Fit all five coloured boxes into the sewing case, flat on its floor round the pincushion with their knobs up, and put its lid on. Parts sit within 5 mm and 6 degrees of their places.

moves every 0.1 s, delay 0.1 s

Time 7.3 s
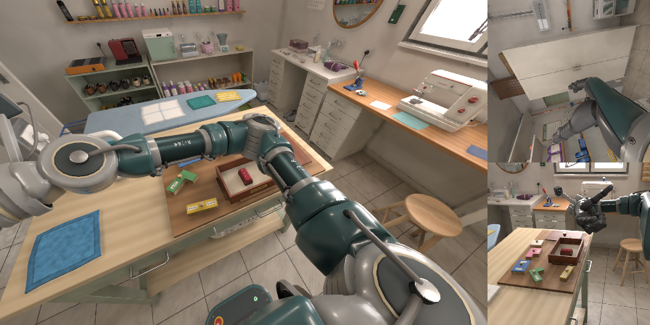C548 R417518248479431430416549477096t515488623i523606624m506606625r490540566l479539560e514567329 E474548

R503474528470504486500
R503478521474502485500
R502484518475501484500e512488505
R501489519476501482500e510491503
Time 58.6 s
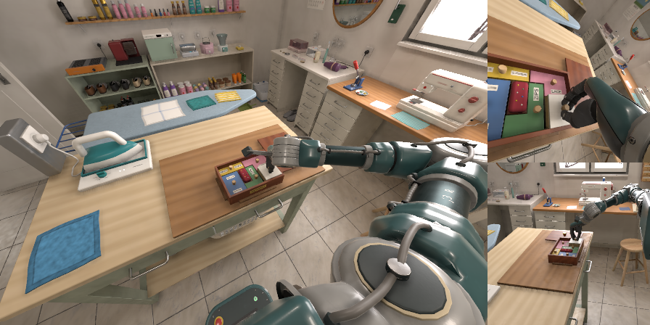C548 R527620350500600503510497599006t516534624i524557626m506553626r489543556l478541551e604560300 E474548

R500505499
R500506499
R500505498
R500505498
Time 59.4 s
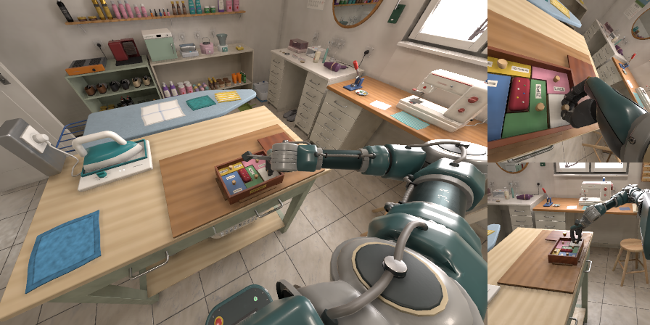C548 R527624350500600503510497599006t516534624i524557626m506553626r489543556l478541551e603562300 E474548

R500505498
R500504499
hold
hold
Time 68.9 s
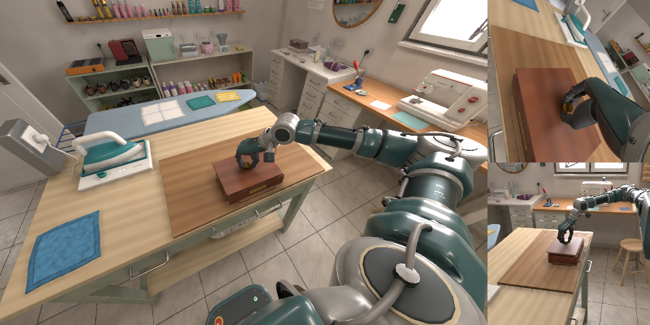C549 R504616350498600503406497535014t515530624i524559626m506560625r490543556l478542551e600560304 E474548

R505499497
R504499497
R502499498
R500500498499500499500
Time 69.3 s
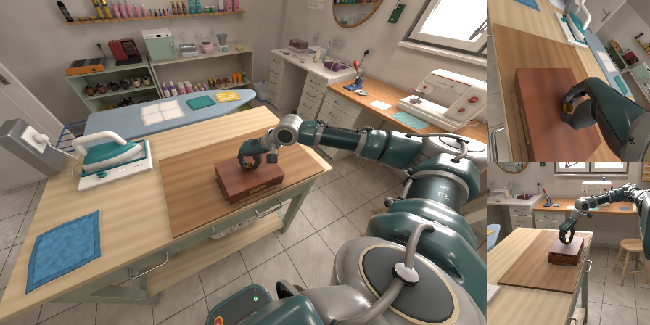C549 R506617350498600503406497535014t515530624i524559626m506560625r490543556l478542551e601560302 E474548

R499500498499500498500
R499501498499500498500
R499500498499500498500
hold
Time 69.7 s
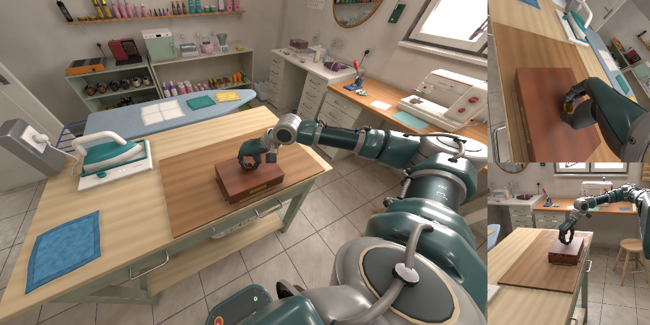C549 R506617350500600502406499535014t515530624i524559626m506560625r490543556l478542551e601560303 E474548

hold
Rt504517494i497489496m500492496
R500501497
R499502498
R499503498
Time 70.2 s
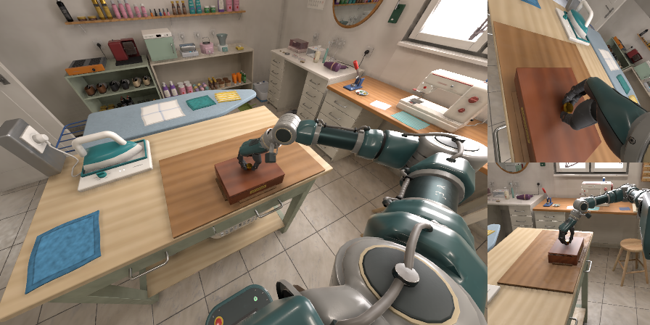C549 R506618350500600502406500535014t515531624i523559626m506561625r490543556l478542551e601560303 E474548

R499503498500500499500
R499503498t502516495m500492497
R499503498
hold
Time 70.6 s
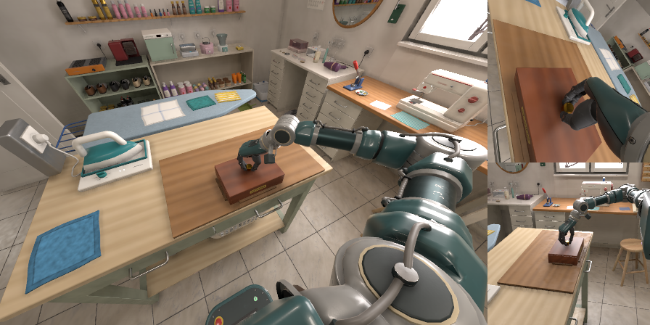C548 R506619350501600502406500535013t516531624i523558625m506560625r490543556l478542551e600561304 E474548

hold
R500503499t501512497i499493498m500495498
Rt500504499i500498499m500498499
Rt500499500i500501500m500501500
R500501498t500499500i500502500m500502500
R500498498t500498500i500503500m500502500
R500493499t500498500i500503500m500502500
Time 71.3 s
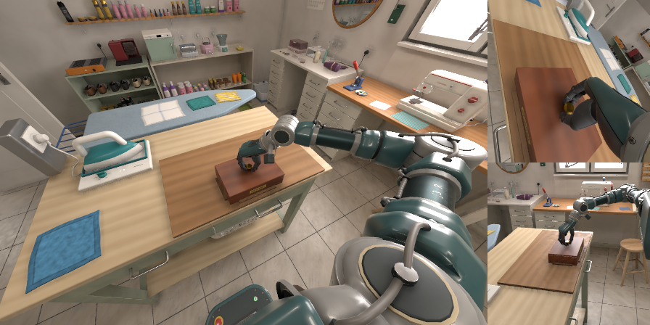C548 R506619350501600501406501535018t516528624i524560625m506562625r490543556l478542551e600561304 E474548

R500484499t500495500i500508500m500506500r500499501l500499501
R500474498t499490500i500515500m500512500r500499502
R502462500t499485500i500521499m500516500r500498506l500499504
R506453502i500515500m500513500r500499504
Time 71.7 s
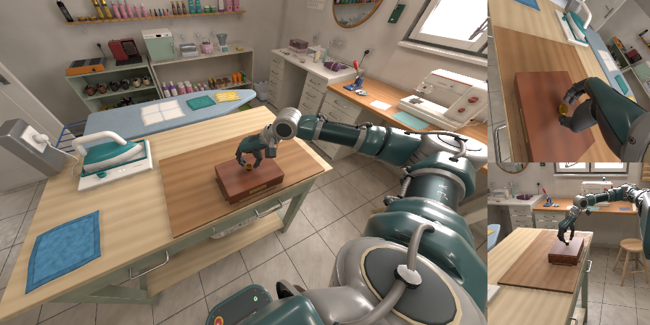C548 R506609350501600502406500535042t515518624i524576625m506574625r490542559l478540553e601559304 E474548

R517453508i500506500r500499507l501499506
R527459512t500498500
R535468516r500499503l501499504
R537476517r500500501
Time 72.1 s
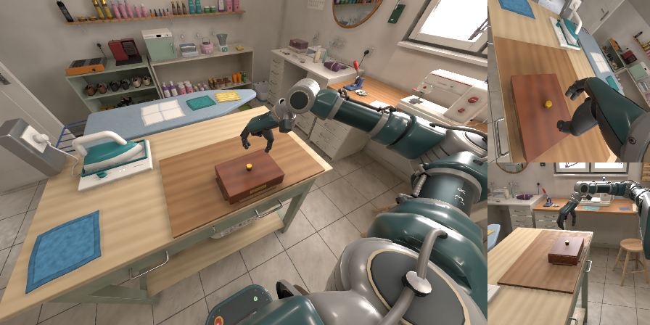C548 R517592355501600502406500535055t515512624i524582625m506582625r490540565l479539559e604555300 E474548

R530484514r500500501
R520489509
R509494503
hold
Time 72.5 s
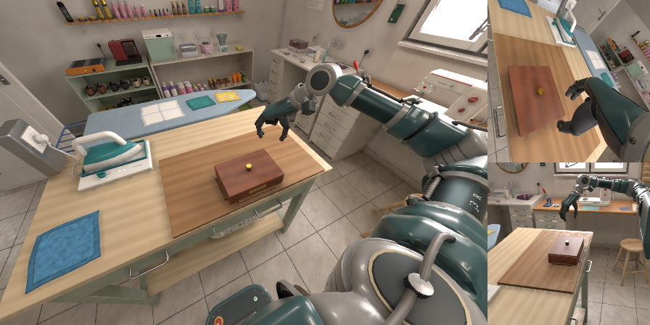C548 R526587360501600501406500535055t515512624i524582625m506582625r490540566l479539560e606554297 E474548

hold
R499500499
hold
hold
hold
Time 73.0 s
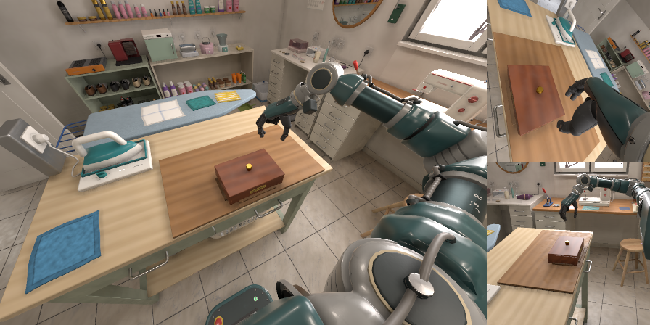C548 R526587360501600501406501535055t515512624i524582625m506582625r490540566l479539560e606554297 E474548

hold
hold
hold
hold
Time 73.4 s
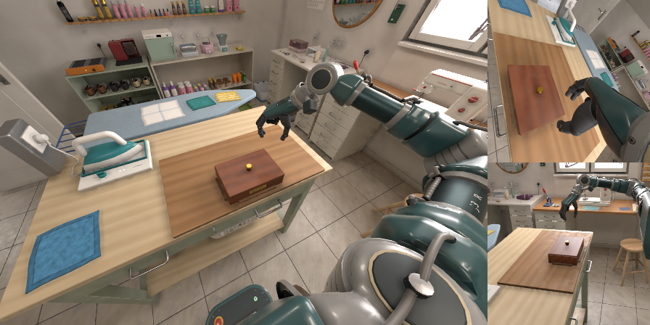C548 R526587360501600501406501535055t515512624i524582625m506582625r490540566l479539560e606554297 E474548

hold
hold
hold
hold
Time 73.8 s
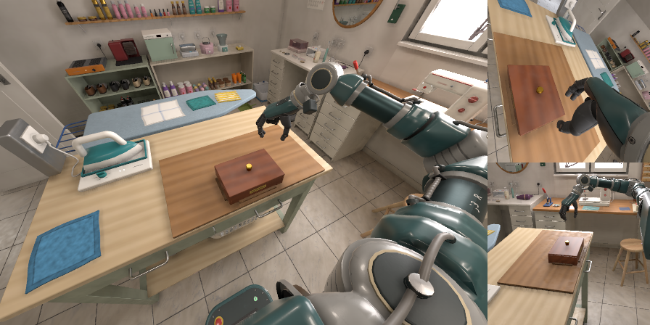C548 R526587360501600501406501535055t515512624i524582625m506582625r490540566l479539560e606554297 E474548

done
